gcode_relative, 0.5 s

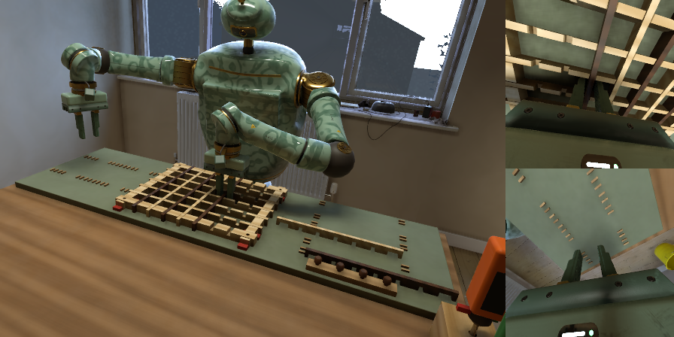R 480 -359 904, 0 0 -100, 93 -36 0, 30. L 473 93 809, 0 0 -100, 0 -100 0, 19. Base. Camera 1196 416 1231, -87 -30 -39, -36 93 8

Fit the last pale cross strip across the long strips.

T2 G91 G1 X1.2 Y9.9 Z28.7 A0.0 B0.1 C3.0 S18.8
